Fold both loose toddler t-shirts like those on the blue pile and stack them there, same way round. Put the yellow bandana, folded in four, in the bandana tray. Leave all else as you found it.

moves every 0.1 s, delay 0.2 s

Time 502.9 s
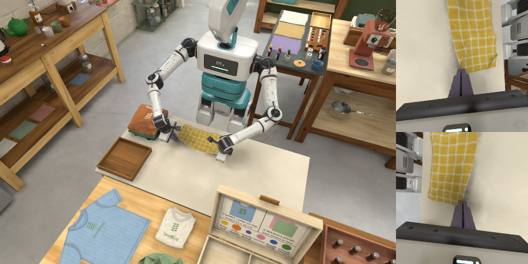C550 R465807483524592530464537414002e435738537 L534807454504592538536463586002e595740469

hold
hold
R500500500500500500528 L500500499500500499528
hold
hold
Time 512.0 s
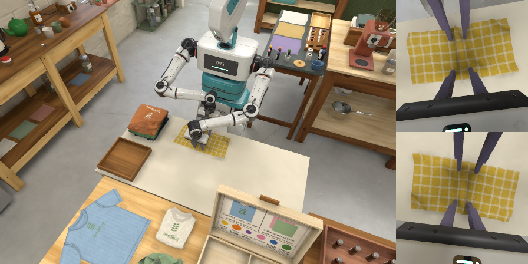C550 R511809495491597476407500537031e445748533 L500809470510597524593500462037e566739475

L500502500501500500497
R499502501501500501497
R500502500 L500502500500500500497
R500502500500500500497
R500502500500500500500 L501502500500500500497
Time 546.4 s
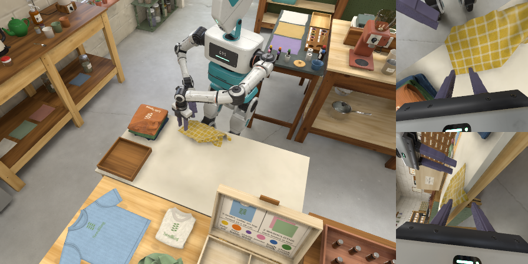C550 R493809538521530407476594525057e466768672 L475801503500600500572500430041e549725493

R502504492 L500505499
R502503491 L500505500
R502503491 L500504500
R503502491 L500503500
R502502491e508508493 L500503500
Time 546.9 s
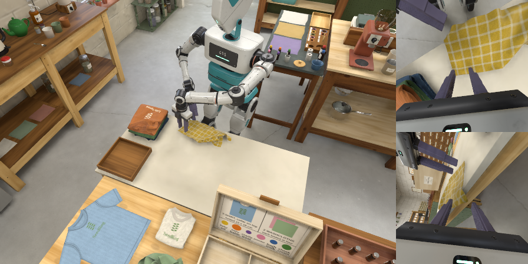C550 R494812533521530407476594525057e468773668 L475804502500600500573500432041e549726493

R502502490 L500503500
R502502490 L500503500
R502502490 L500504500
R502501491 L500504500
R502501491 L500503500
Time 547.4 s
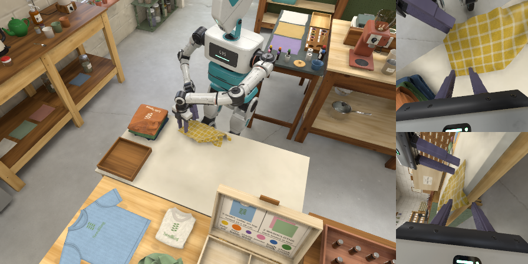C550 R495813528521530407476594525057e471777664 L475805502500600500573500432041e549727493

R502501491 L500504500
R501500493 L500506500
R500496497 L500506500
R499492500 L500505500
R500490502 L500504500
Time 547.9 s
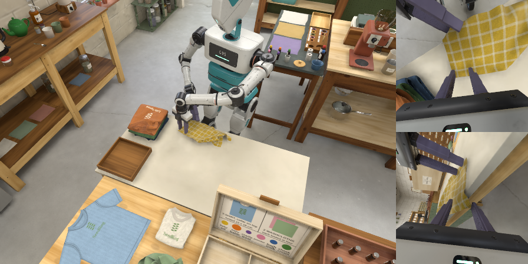C550 R496814523521530407476594525057e473780660 L475808502500600500573500432041e549728494

R500490502 L500503500
R499490502 L500503500
R499490502 L500503500
R500492501
R500495500 L500503500
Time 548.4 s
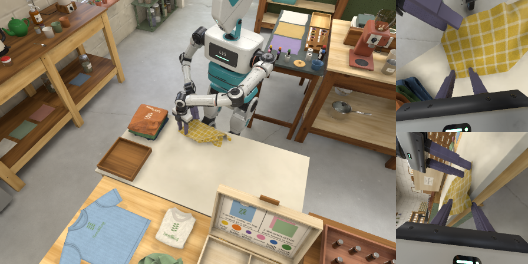C550 R496809524521530407476594525057e474780661 L475810502500600500573500432041e548729494

hold
R500499500
hold
hold
L500503500500500500497
hold
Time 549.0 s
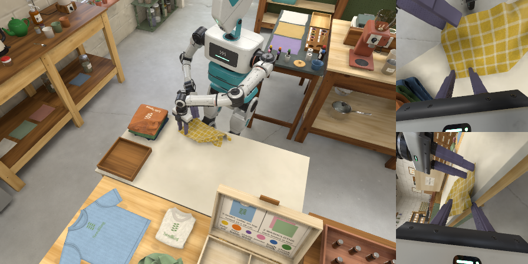C550 R496806524521530407476594525057e475780662 L475810502500600500573500432041e548729494

hold
L500503500500500500508
L501503499500499500497
hold
hold
L501503500500500499497
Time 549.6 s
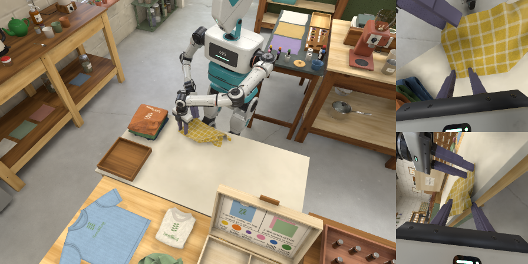C550 R496806524521530407476594525057e475780662 L475810502499600500573501432038e549729494

hold
L500503500500500500497
hold
L501503499500500500497
hold
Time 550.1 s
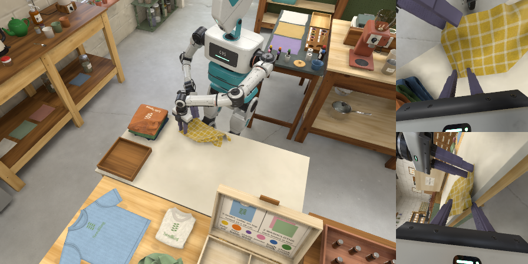C550 R496806524521530407476594525057e475780662 L475810502500600500573501432029e549729494

L501503500500500499497
hold
L501503500500500500497
hold
L501503500500500500497
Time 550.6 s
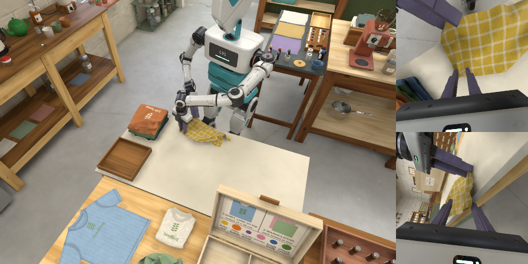C550 R496806524521530407476594525057e475780662 L475810502500600500573500432021e548729494

hold
L500503500500500499497
hold
L501503499500500500497
hold
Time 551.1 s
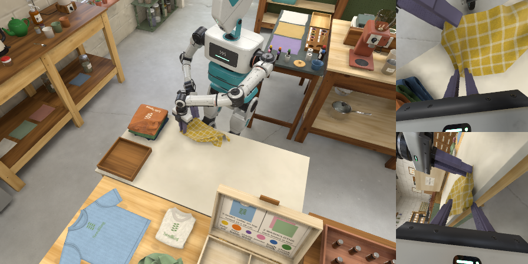C550 R496806524521530407476594525057e475780662 L475810502500600500573500432016e548729494

L501503500500500500497
hold
L500503500500500499497
hold
L501503499500500500497
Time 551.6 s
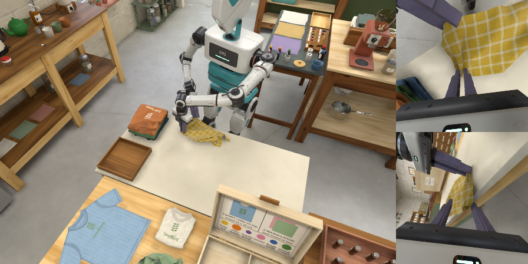C550 R496806524521530407476594525057e475780662 L475810502500600500573500432007e549729494

hold
hold
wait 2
R500500501 L501503499500500500508
R499499502
R499498503
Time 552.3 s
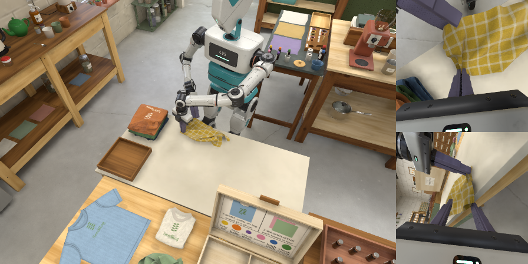C550 R496806524521530407476594525057e475780662 L475810503500600500573501432003e549729494

R499498505
R499498505
R499498505
R499498504
R499499503
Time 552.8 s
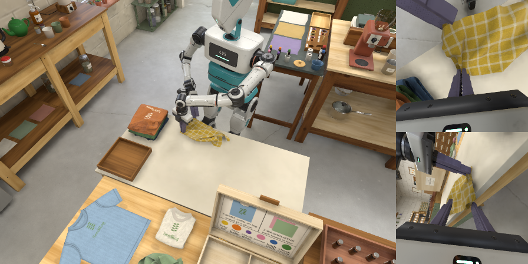C550 R495805527521530407476594525057e474779664 L475810503499600501573501432003e549729494

hold
hold
hold
L501503499499500499504
hold
hold
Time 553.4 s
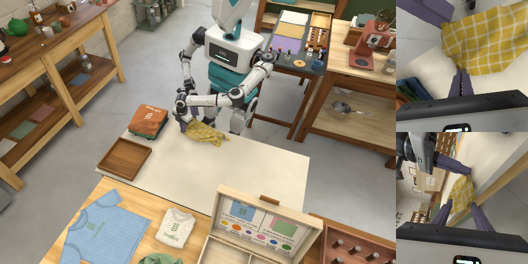C550 R495804528521530407476594525057e474778665 L475810503499600501573501432003e549729494

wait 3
L502502499
L503502498
L505501497
L507499497
L507498497
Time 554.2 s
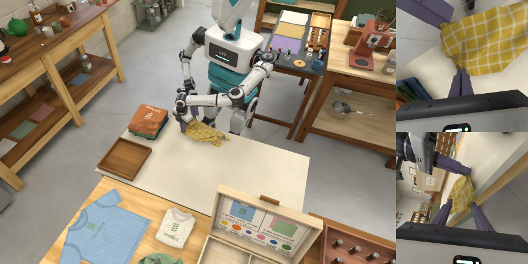C550 R495804528521530407476594525057e474778665 L476810502500600500573500432003e549729494

L506497498
L505497498
L505497498
L505498498
L503499498
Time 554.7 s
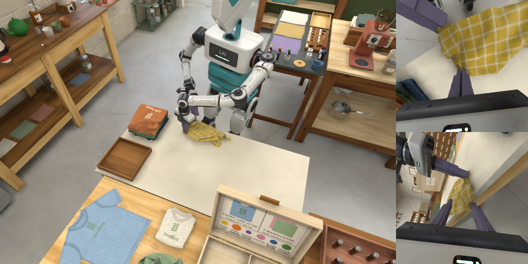C550 R495804528521530407476594525057e474778665 L479809501500600500573500432003e552728491

hold
L501500500
hold
L500500500
hold
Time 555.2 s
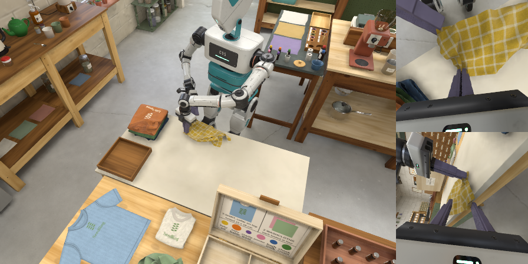C550 R495805528521530407476594525057e474778665 L480808500500600500573500432003e553728490

R500500502500500500512
R501500505 L499499499
R501501509 L499495498
R500501512 L498489498
R498500513 L499485499
R496500511 L499483500
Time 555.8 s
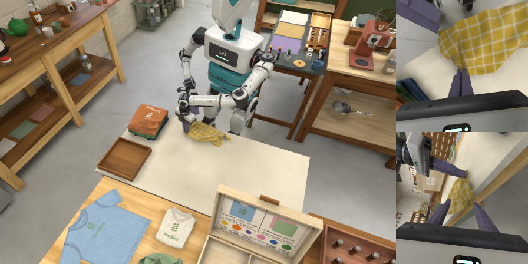C550 R495805531521530407476594525069e474776667 L480807500500600500573500432003e553727490

R496500507499499502500 L500484500500499500500
R496499504497497506500 L501488500501497500500
R497499502495495510500 L501490500501495500500
R498499501494493513500 L501492501501495499500
R498498501493493514500 L502492501501494499500
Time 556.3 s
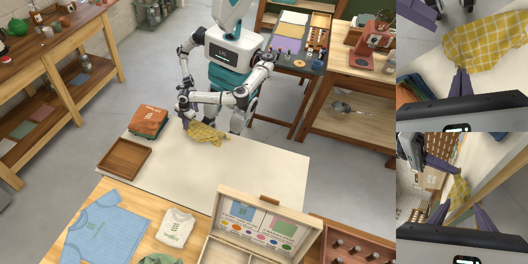C550 R493804535522528407470593521069e469771671 L480799500500600500575500434003e554723489

R498498501493493514500 L502491501501494499500
R498498501494493514500 L503489501501494500500
R497497502494492514500 L503489501501494500500
R498496502494492514500 L504488501501494499500
R497496502494493514500 L505488502501494499500
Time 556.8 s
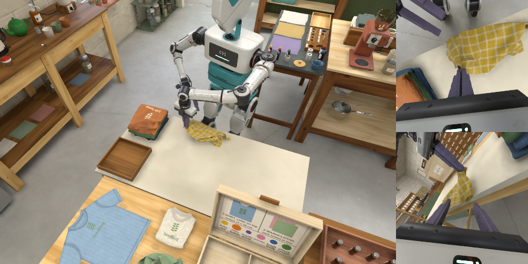C550 R492803536527523407444583504069e457764668 L481794500501600502582501443003e554721488

R497496502493493513500e481485491 L505487503501494499500
R497496502493493513500e480484489 L506485503501495499500
R497496502494493514500e482484490 L506485502501495499500
R497496502494492514500 L506485502501494500500
R496495502494492514500 L507484503501494500500
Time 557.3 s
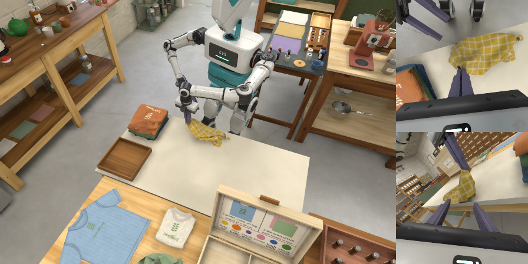C550 R491801537535519408426565486069e446756663 L484786502502600504588500452003e556718487

R497495502494493513500e488486493 L507483503501494499500
R497495502494493513500e489487492 L506484503501494499500
R496495502494493513500e489486493 L506484503501495499500
R496496502494494512500e490487493 L507484503501495499500
R496495502494494512500e492487494 L507483503501495499500
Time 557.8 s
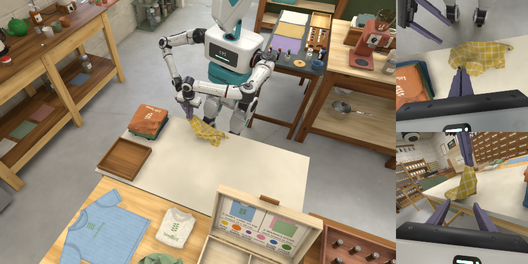C550 R489799538542519411415541468069e439748659 L487777503502600506592500462003e559714485

R496495502494494512500e493488495 L507483503501495500500
R497496502495494512500e493488495 L507483503501495500500
R497496502495494512500e493488495 L507485503501495499500
R496495502494494511500e494488495 L507484502501495499500
R496496502495494510500e495489496 L506485502501495499500
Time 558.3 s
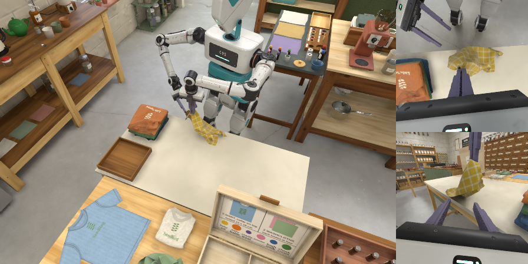C550 R487796539547519414412519456069e434741656 L491769505502600507595501470003e562709484

R497497502497495508500e496491497 L505488502
R498499501498497506500 L504492502500498500500
R499499500
hold
R500500500
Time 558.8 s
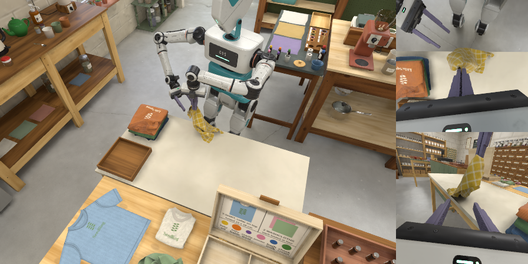C550 R485794540552521417415501447069e432736654 L494762506502600508597500477003e565706483

hold
hold
hold
hold
hold
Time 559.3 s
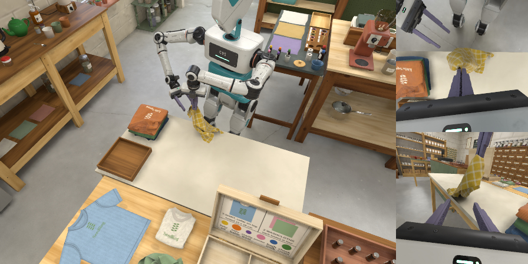C550 R485794540552521417415500447069e432736654 L494762506502600508597500477003e565706483

hold
L500499500
R500498499499500500500 L500496499498500501500
R500495498 L501491498496501502500
R499492498499500499500e498496496 L501486497494503502500
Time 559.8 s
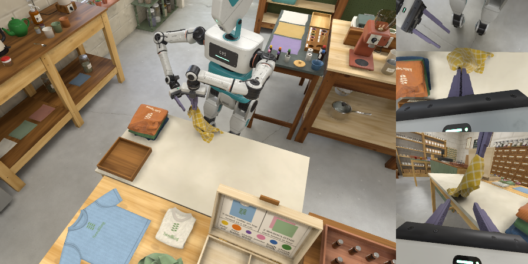C550 R485794540552521417415500447069e432736654 L494762506502600508597500477003e565706483

R498490497499501499500e497493497 L502482495492504503500
R498489496499501499500e498495498 L501480495491504503500
R499489496498500499500e499497500 L502479495491504503500
R499489495e499497499 L501480494491504503500
R498488494498501499500e498495498 L501480493491504504500
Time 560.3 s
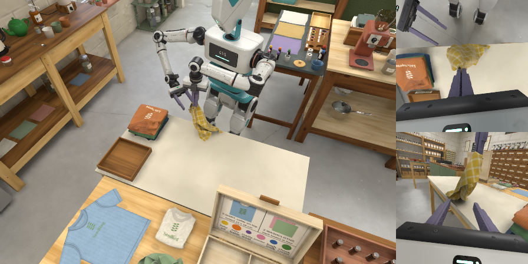C550 R484789538551518416415500448069e431734653 L494753504497600494596502471003e566700483

R498487494 L501480493490504504500
R498487494498501499500 L501480493489504504500
R498486494 L501480493489505504500
R498485493498501499500 L501480492489505504500
R497484492498501499500 L501480490488505504500
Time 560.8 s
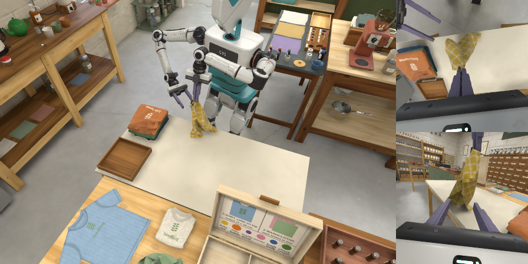C550 R483783535551515415414500449069e431732653 L495742500488596476593502463003e569692484

R497484492498501499500 L500480490488505504500
R497482492498501499500 L500482491488505505500
R497482491498501499500 L500483491488505506500
R497482491498501499500 L500483490488506506500
R498482490498501499500 L499484489489506507500
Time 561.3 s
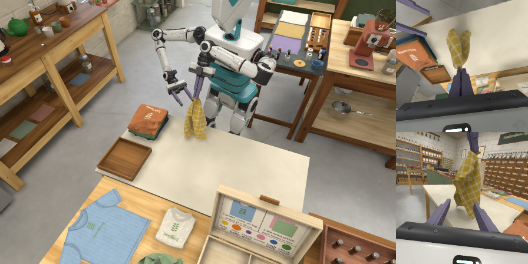C550 R482774531550511414413500450069e430731652 L495731495477587457589501454003e573686485

R498482490498501499500 L498485489490505508500e517495498
R498482489498501499500 L498486489490505507500
R498482489498501499500 L498486489490505507500
R498483490498501499500 L498487488491505507500
R498482489498501499500 L498488488491505507500
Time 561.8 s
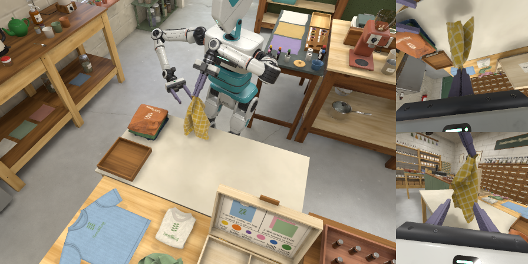C550 R481765526548507413413500452069e429730651 L495723490462574445584502445003e581683485

R498482489498501499500 L498489488490505507500
R498483489498501499500 L497490488491504507500
R498483489498501499500 L497491488491504506500
R499483489498501499500 L498491488491505506500
R499483489498501499500 L498492488492505506500
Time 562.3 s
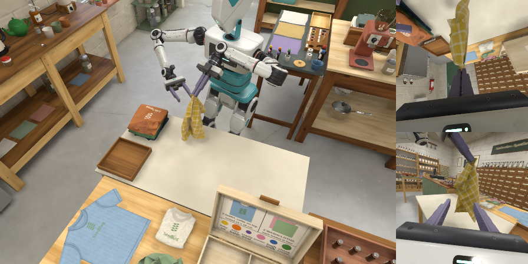C550 R480755520547503412412500453069e428729648 L493717483448558437578502438003e589685482

R499487491499501499500 L498494490493503505500
R498491493 L498496493495502504500
R499495497
hold
hold
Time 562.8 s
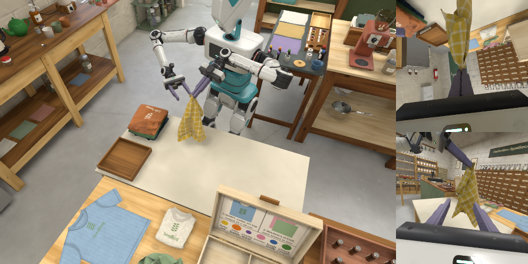C550 R479747514546501411411500454069e427729644 L492713477439543434573500432003e596688481

hold
hold
R500500500499500500500
hold
hold
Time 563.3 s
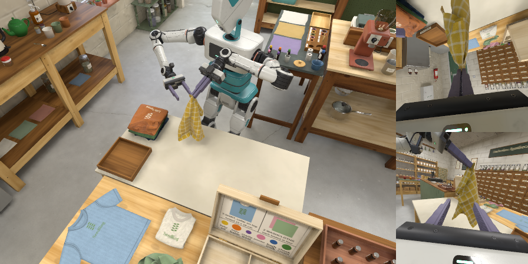C550 R479747514546500411411500454069e427729644 L492713477439543434573500432003e596689480

hold
hold
hold
hold
hold
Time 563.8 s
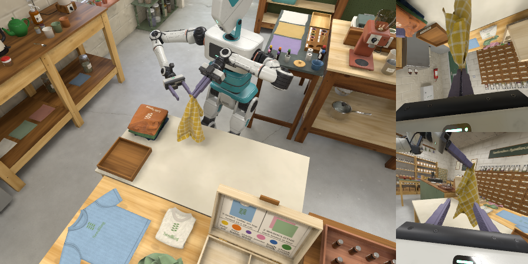C550 R479747514546500411411500454069e428729644 L492713477439543434573500432003e596689480

hold
hold
hold
hold
hold
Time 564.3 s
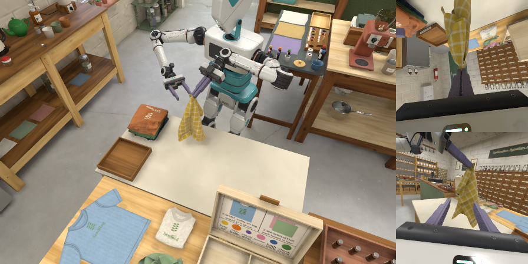C550 R479747514546500411411500454069e428729644 L492713477439543434573500432003e596689481

hold
hold
hold
hold
hold
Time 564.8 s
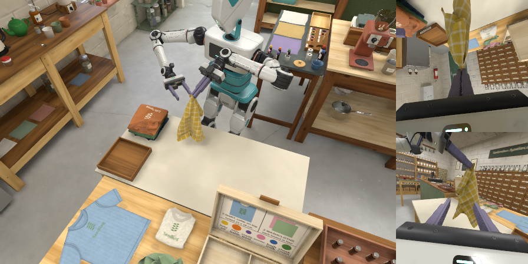C550 R479747514546500411411500454069e427729644 L492713477439543434573500432003e596689481

hold
hold
hold
hold
hold
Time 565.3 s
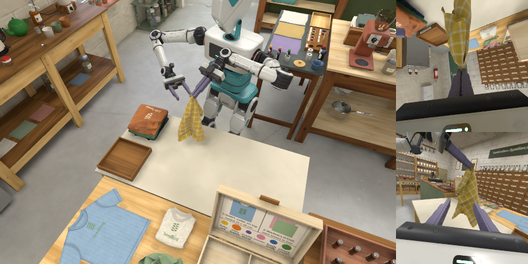C550 R479747514546500411411500454069e428729644 L492713477439543434573500432003e596689481

hold
hold
hold
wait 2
R500500498500498499491 L500500500499502500500
R501500495499496499500 L500500500499504501500
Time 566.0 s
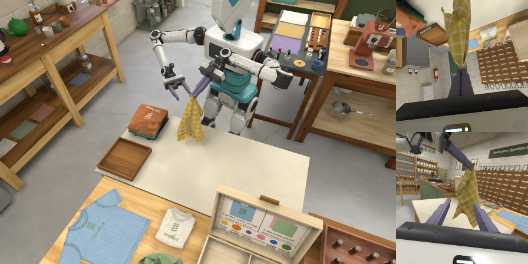C550 R479747514546500411411500454069e428729644 L492713477439543434573500432003e596689480

R502499493499494499500 L500500500500506501500
R503499491499492498491 L500500502500508500500
R503499491498491498500 L501500503500509500500
R503500491498491499491 L501500502500509501500
R502500491498491499500e498493476 L500500502500509501500
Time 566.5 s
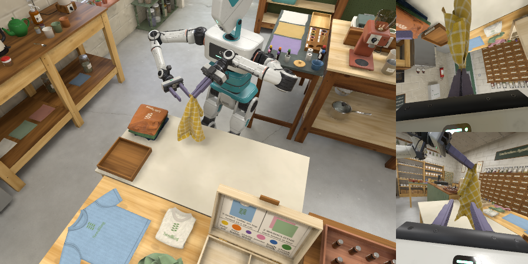C550 R480746511555497416416501445051e426726638 L492713478432542440566500425003e601691480

R502500491498491498493e498490476 L500500502499508501500
R502500491498492498500e499492476 L501500503499508501500
R502499491499492498500 L501500503500509501500
R503499491499491498500 L501499502500509501500
R502499491498491498500e503496472 L501500502500508501500
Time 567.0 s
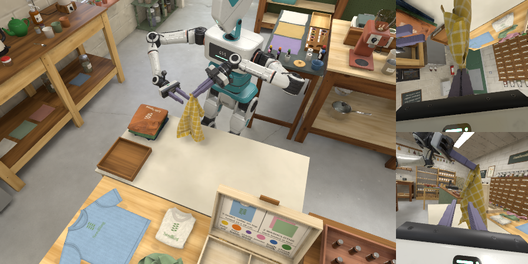C550 R481746506568492427427501432035e425722625 L493713479422540451553500415003e611696480

R502500491498492498500e504497472 L501501502500508500500
R502499491498492499500 L501500503499509500500
R502500492498491499500 L501500503499509501500
R501499492498491498500 L501500502500508501500
R502500491498492498500 L501501502500508501500
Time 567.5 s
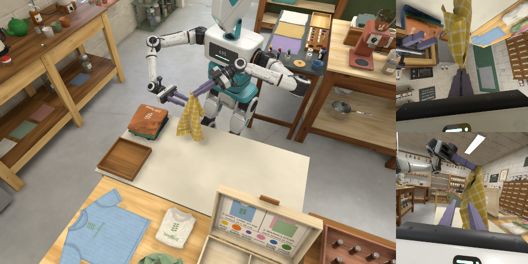C550 R483746502578488438438501421035e427721610 L493713481416539463540500408003e620699481

R502500492498492498500 L501500503500509501500
R501500493499493498500 L501499502500507501500
R501499495499496499500e507499482 L501499501500504500500
R500500497499498500500e504498491 L500500501499502500500
R500500499
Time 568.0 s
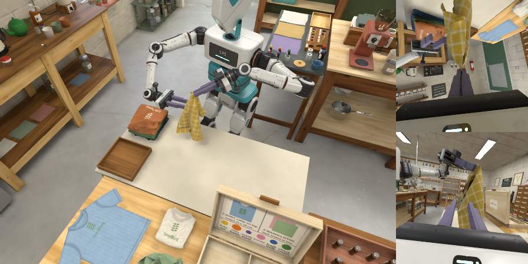C550 R483746497586483452452500412035e432724597 L494713482410538476526500403003e626702482

hold
hold
hold
hold
hold
